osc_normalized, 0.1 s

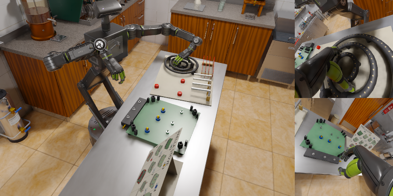R 440 -287 1166, 0 0 -100, 100 0 0, 28, tips 16 25 124, 24 69 125, 7 69 125, -10 41 66, -22 39 60. L 428 436 944, 0 0 -100, 51 86 0, 96, tips 15 23 118, 21 -116 118, 4 -117 120, -13 -117 116, -28 -113 95. Base. Camera 1246 -993 1948, -48 58 -65, 76 65 3

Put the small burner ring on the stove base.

[0.000, 0.000, 0.000, 0.000, 0.000, 0.000, 0.42, 0.000, 0.000, 0.000, 0.000, 0.000, 0.000, 0.000, 0.000, 0.000, 0.000, 0.000, 0.000, 0.000, 0.000, 0.000, 0.000, 0.002, -0.015, 0.000, 0.000, 0.000, -1.00, 0.000, 0.000, 0.000, 0.000, 0.000, 0.000, 0.000, 0.000, 0.000, 0.000, 0.000, 0.000, 0.000, 0.000, 0.000, 0.000, 0.000, 0.000]
